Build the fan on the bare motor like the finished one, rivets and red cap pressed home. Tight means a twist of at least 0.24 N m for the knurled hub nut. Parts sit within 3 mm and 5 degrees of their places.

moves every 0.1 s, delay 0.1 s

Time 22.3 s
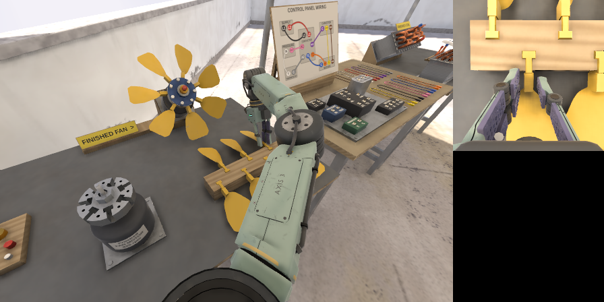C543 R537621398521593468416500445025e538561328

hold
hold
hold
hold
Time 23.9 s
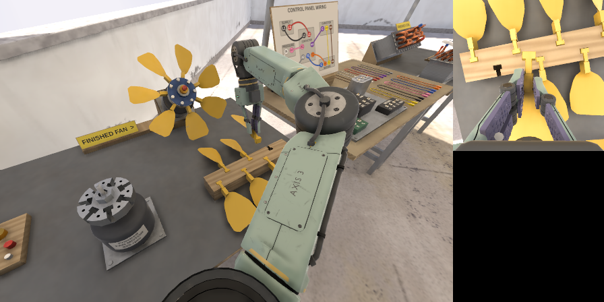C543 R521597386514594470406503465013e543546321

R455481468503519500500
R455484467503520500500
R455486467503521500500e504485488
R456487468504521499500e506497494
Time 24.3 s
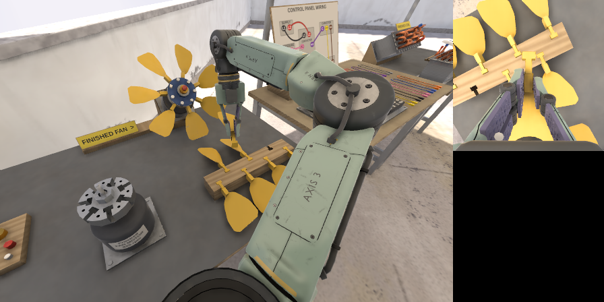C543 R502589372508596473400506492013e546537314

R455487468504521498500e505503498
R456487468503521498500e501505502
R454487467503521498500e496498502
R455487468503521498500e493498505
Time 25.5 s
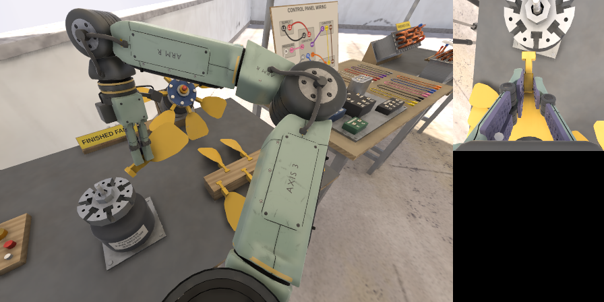C543 R445577331502599483428513569013e531536322

R488515491499504500500
R497511498
hold
R500500500
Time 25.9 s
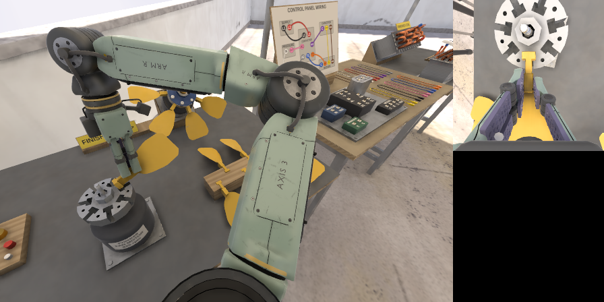C543 R439582327501598482432514572013e526537324

hold
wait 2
R500501500
R501503500
R501505500
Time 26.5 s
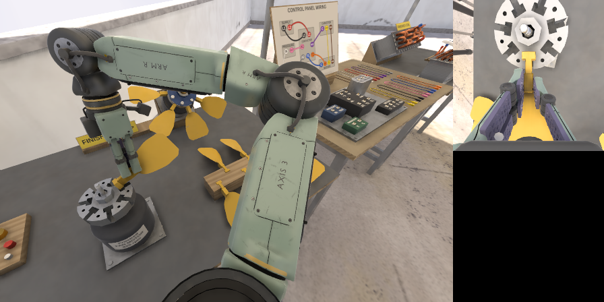C543 R439582327501598482432514572013e527537324

R500504500
R499502499
R498501499501500500500
R497501500
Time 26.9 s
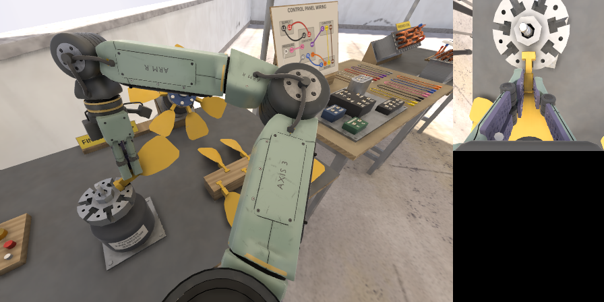C543 R439583327501598482432514572013e527538325

R499501500500500501500
R501502501499500503500
R502503501498500506500
R502504501498499507500
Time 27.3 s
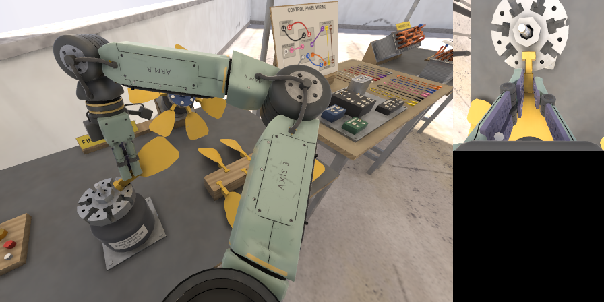C543 R439584327498598482432512572013e528538325

R503504501498499507500
R503505501498500507500
R503505501498500507500
R502505501499500507500
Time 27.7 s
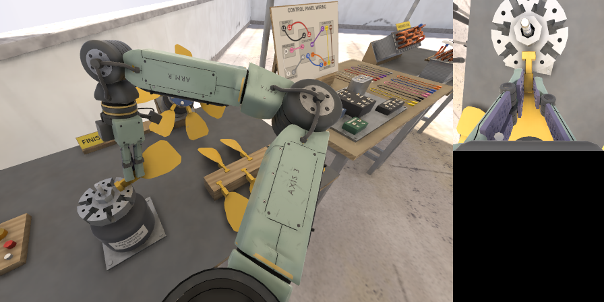C543 R440586327487597479430507571013e534544324

R502505501499500506500
R502505501499500505500
R501506501499499504500
R501506501499499504500
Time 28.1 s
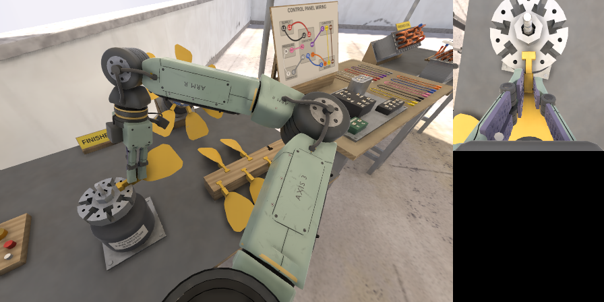C543 R441588328479595477429502571013e540550324

R501505500499500503500
R501505500
R500506500
R500505501
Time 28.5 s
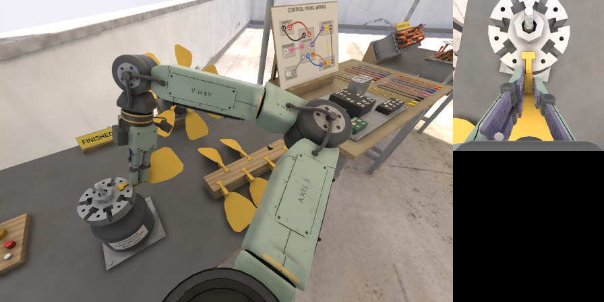C543 R441590328476594476429500570013e542553324

R500502500500499500500
R500500500
hold
hold
R500500500500500500510
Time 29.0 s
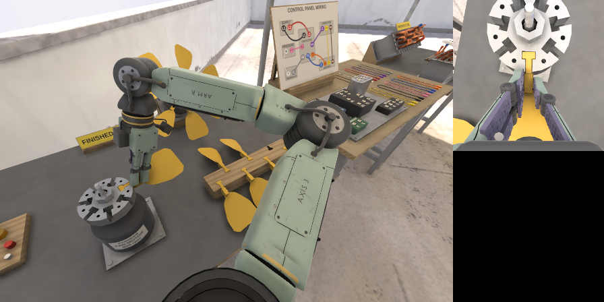C543 R441591328476594475428500570013e542554324

hold
hold
hold
hold
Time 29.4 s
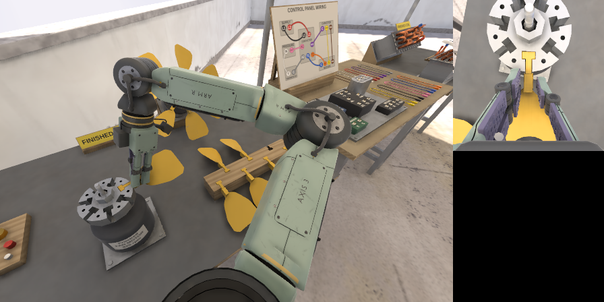C543 R441591328476594475428500570023e542554324

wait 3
R501486501500501500503
R505471502500502500500e500491497
R518464508500507500500
R534468514500512500500
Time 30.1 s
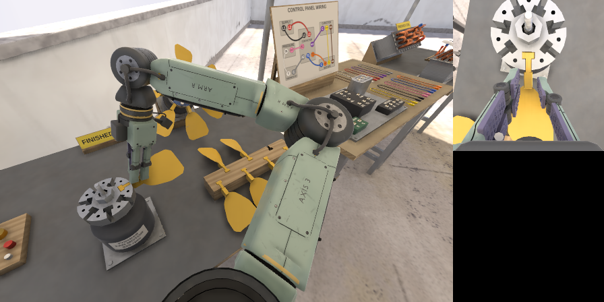C543 R442585328475594476429500571026e542552323

R546479519500516500500
R553492522499519500500
R555504523499521500500
R554510522500522500500e538514466
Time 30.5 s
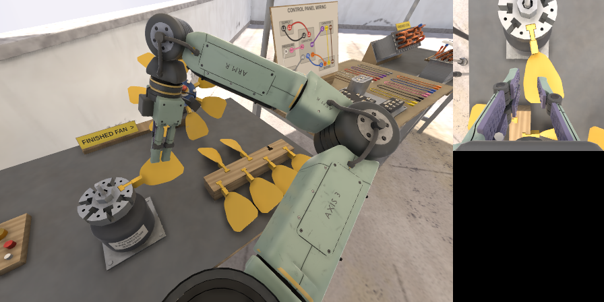C543 R460576336470594482447500585026e556549312

R552513521500522500500e534514466
R552516522500523500500e530512465
R551517522500524500500e526511465
R551517521500525500500
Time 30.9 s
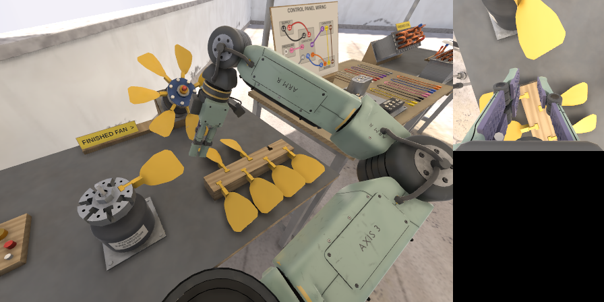C543 R483581345465593492477500597026e571555297

R549517521500524500500
R551518522500525500500
R551518521500525500500
R550517521500524499500
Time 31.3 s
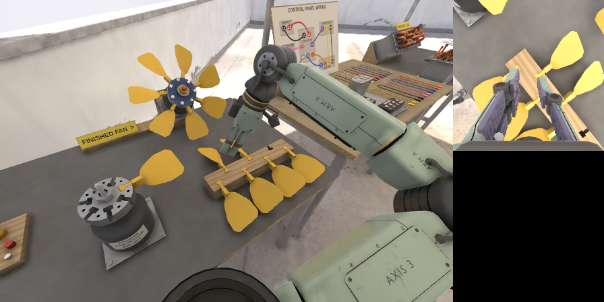C543 R505589354463593505514500599026e579559283

R552517522500525499500e509507478
R552518522501524500500
R552518521501523500500
R552519521500523500500
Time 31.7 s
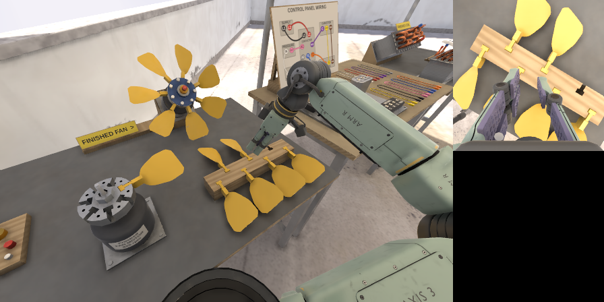C543 R526596363467593517548500588026e583562273

R551519521500522500500
R552520522501521499500
R551521522501518499500
R549523521501516500500
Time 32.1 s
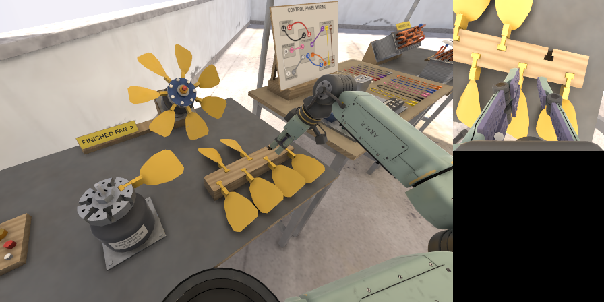C543 R548604372474593527573501568026e585564269

R537522515500512500500e501513502
R523519510500507499500
R510511505
hold
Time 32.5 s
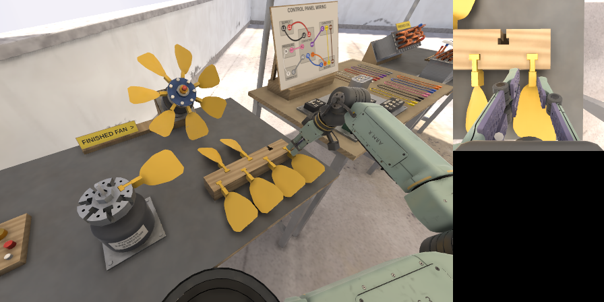C543 R565613378479593531584501554026e585569270

hold
hold
hold
R498508502501499500500
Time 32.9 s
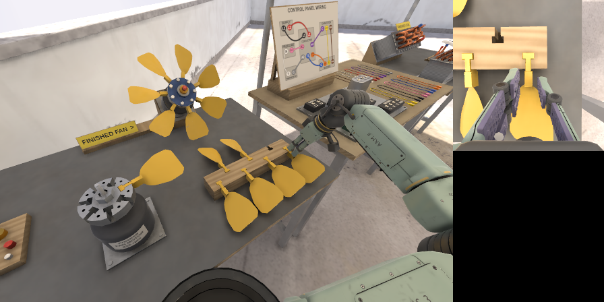C543 R566614379480593531584500554026e585569270

R497515503
R498517503500499500500
R499513501500499500500
R500508500
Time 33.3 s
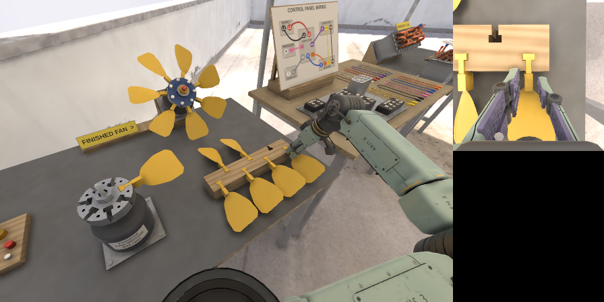C543 R565619380479593532584500555026e585572271

hold
hold
R500500500500500500481
hold
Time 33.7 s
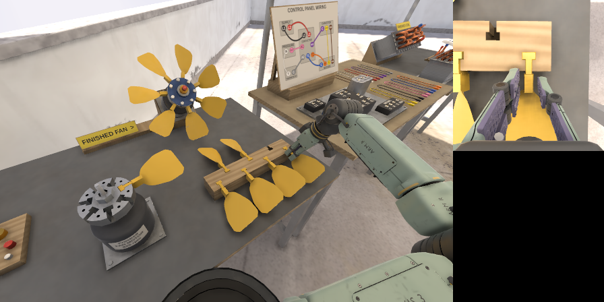C543 R565621380479593532583500555026e585573271

hold
hold
hold
hold
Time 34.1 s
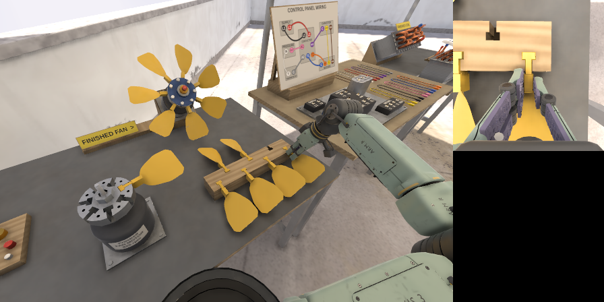C543 R565621380479593532583500555013e585573271

hold
hold
hold
hold
R500490500
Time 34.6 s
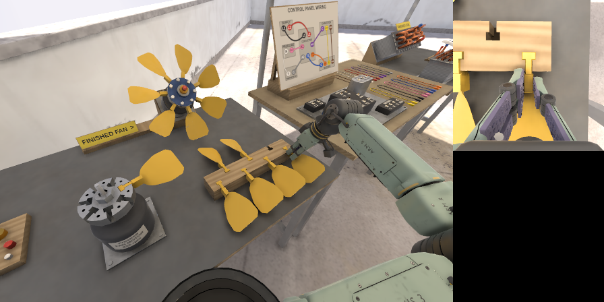C543 R565621380479592532583500555013e585573271

R499478500
R494463498500496500500
R487454495499491500500
R475454491498485499500
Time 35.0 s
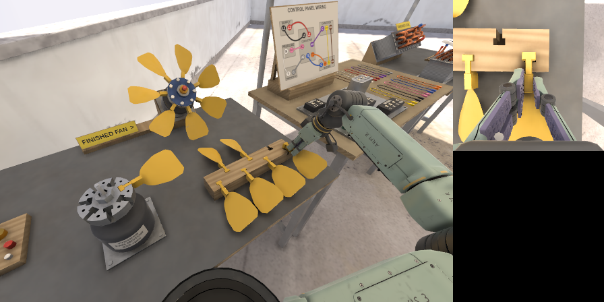C543 R564613380479592532582500557013e585569271

R463458488497480499500
R455467485497477499500
R452473483497476499500
R449478482497474499500e492492518
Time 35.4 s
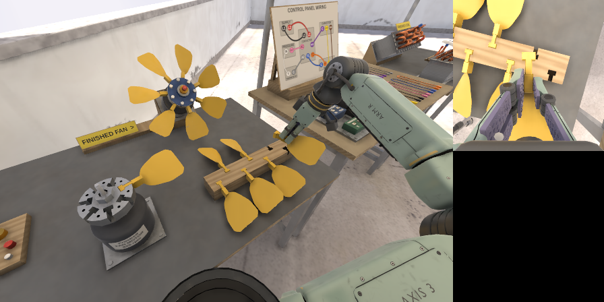C543 R550595375473594522564501576013e582560275

R450482482497473499500e491495521
R448485482497472499500e489494524
R449487483497472498500e487493526
R449489482498471497500
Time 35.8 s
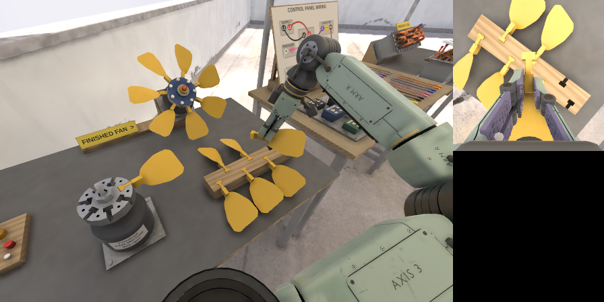C543 R528587367470595507530503595013e579556283

R450489482498470497500
R452490483498471498500
R451490483498470497500
R451490483499470497500
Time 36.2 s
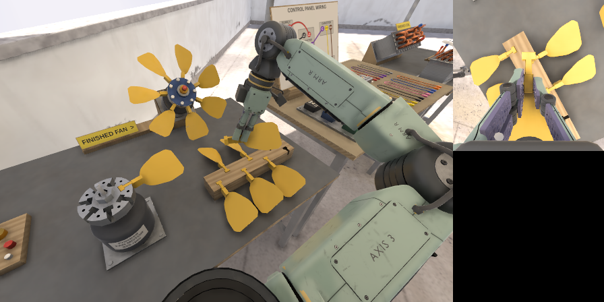C543 R507582360474596492488505599013e571553295

R451490483500470497500
R452490483500471497500
R450490483500470497500e465494533
R451490483501471497500
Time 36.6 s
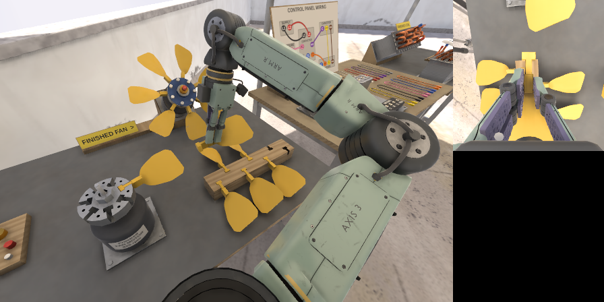C543 R486578352486597482446508584013e559548308

R450490483501471497500
R450490483501472497500
R450491483502473498500
R448493483502474498500
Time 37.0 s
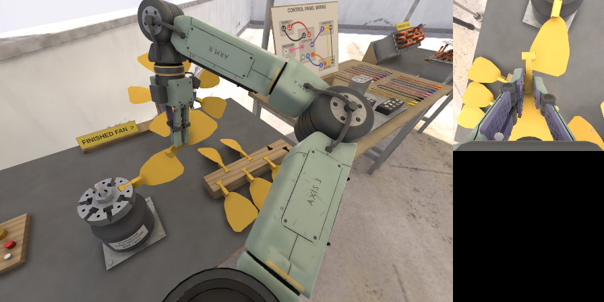C543 R465574345499598480416511554013e542544320

R448495483502474498500
R446498482502475498500e446497517
R447502482503477499500
R450511483502479500500
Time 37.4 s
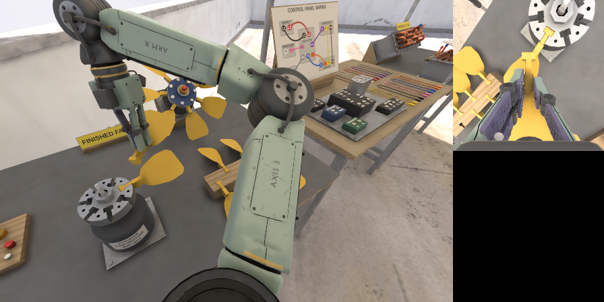C543 R442571338510598484403513519013e520541328

R457520486502482500500
R473524492501488500500
R489522497501494500500
R498513499
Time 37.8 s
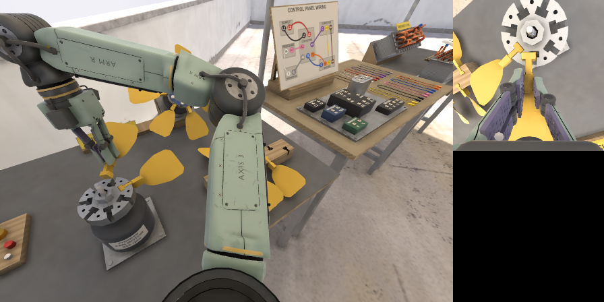C543 R425578332515598490401514493013e502542332

hold
hold
hold
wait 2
R500502501500501500500
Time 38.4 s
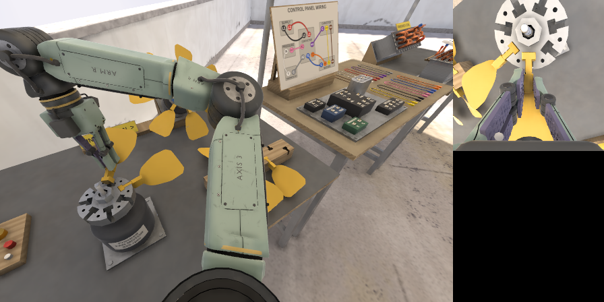C543 R424581331515598491401514492013e502544333

R500505501
R500505500500501500500
R500503499
R499501498
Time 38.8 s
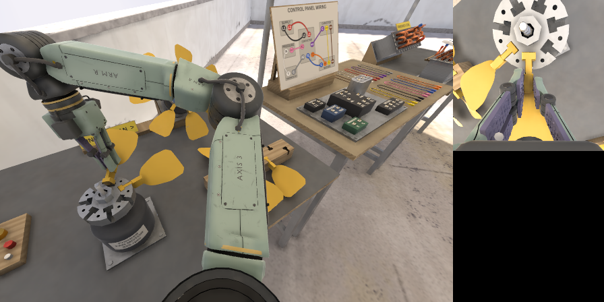C543 R424583332514598490401514493013e503544333

R499500498
R499501499499500501500
R500502500498500502500
R501503501496500502500
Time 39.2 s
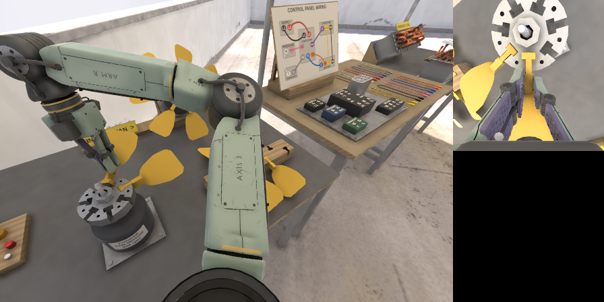C543 R424583331514598490401514493013e503545333

R501504502494500502500e505501500
R501504503493499503500e507499499
R501505503493499503500e507502500
R501506503494500503500
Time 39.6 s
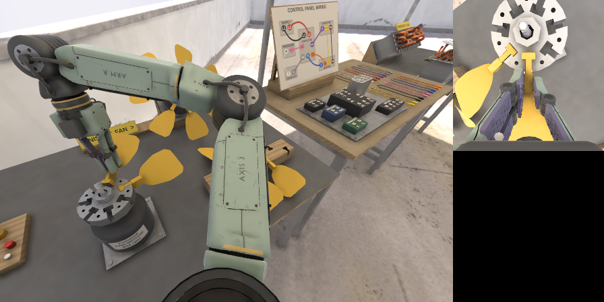C543 R424585332510598482401509491013e505546333

R500500500501500500500
hold
R499497499503500499500
hold
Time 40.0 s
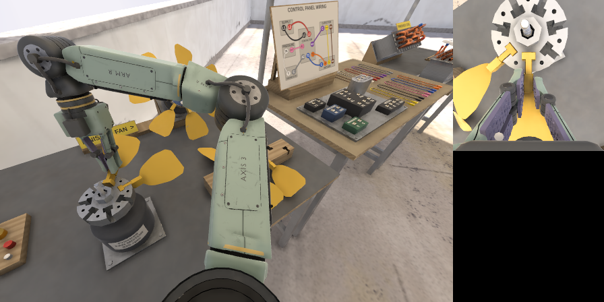C543 R424585332510598480401508490013e506546333

hold
hold
R499498500501501500500
R499496499
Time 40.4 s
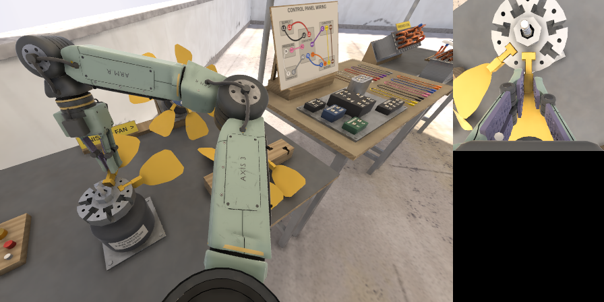C543 R424585332510597480401508491013e505546333

R499493499503500499500
R500493499506500498500
R500493499507501497500
R500494499507501497500
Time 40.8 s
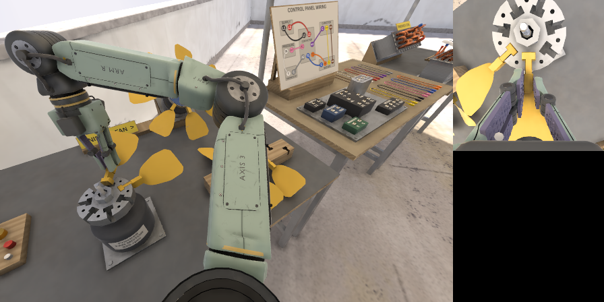C543 R424583332511598485401510492013e505543332

hold
hold
hold
hold
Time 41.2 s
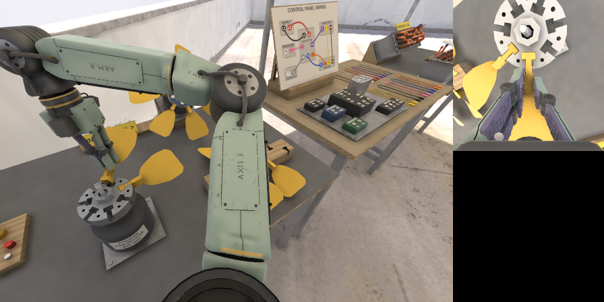C543 R424581331514599491401513493013e503540331

hold
hold
R501500499
hold
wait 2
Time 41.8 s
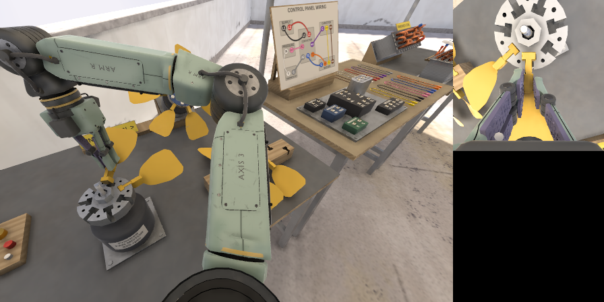C543 R424581331514599490401513493013e504540331

R499501500
R499503500500499499500
R500505501
R500504500
R499503499
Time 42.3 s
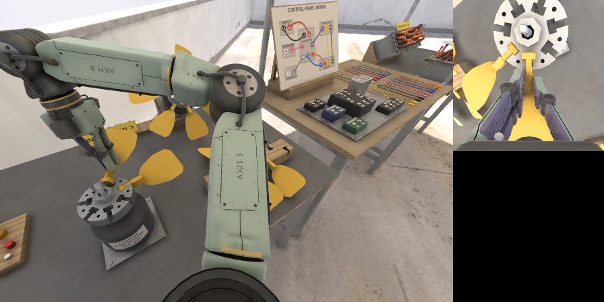C543 R424582331515598490401514492013e503540331

R499501498
R499501498
R499501499499500500500
R500502501498500501500
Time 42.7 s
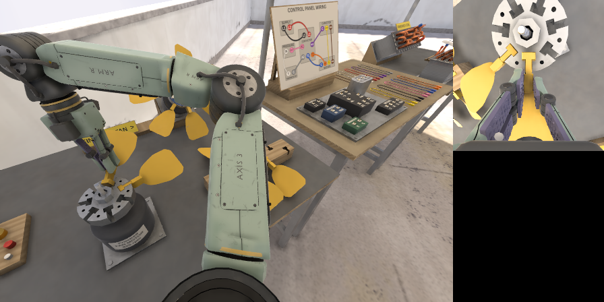C543 R424583331515598491401514492013e503540331

R500503502495499502500
R501504502493499503500
R501504502493500503500
R501505502493500503500
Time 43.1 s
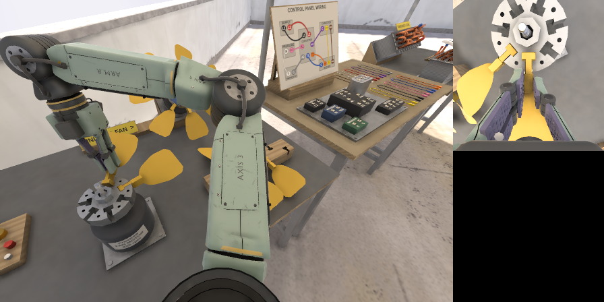C543 R424584331512598484401511490013e504543332

R501505502493500503500
R501506502494500503500
R501506502494500503500
R500505502495500503500
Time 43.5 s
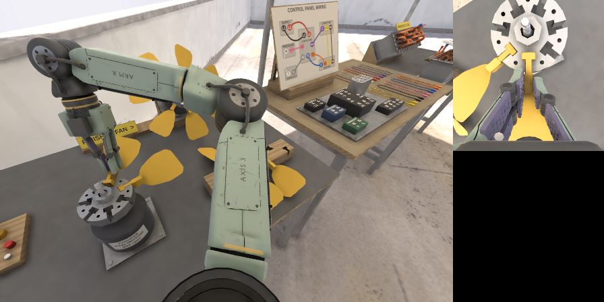C543 R424586332508596474401506489013e506548334

R500505501496500502500
R500505501496500502500e503504501
R500506501e503501500
R500506501e502498499
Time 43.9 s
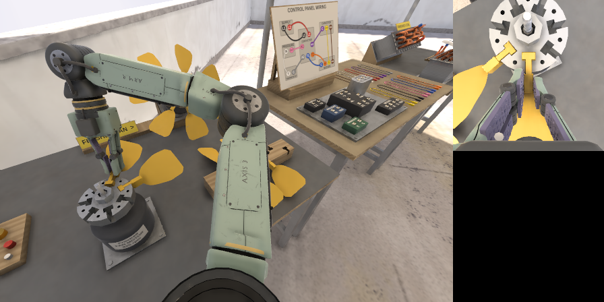C543 R424589333505594467401501489013e507552335

R500506500500500500500e502497499
R500504500e501497499
R500502500e501498499
hold
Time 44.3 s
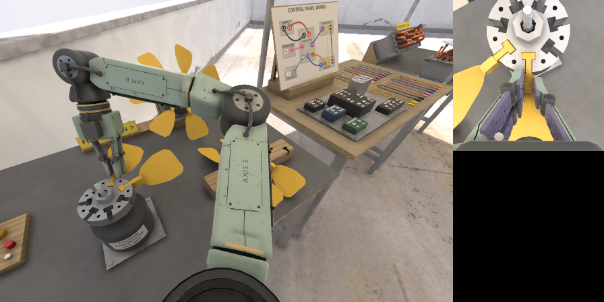C543 R424591333505594466401501489013e508551335

hold
hold
R500500500500500500510
hold
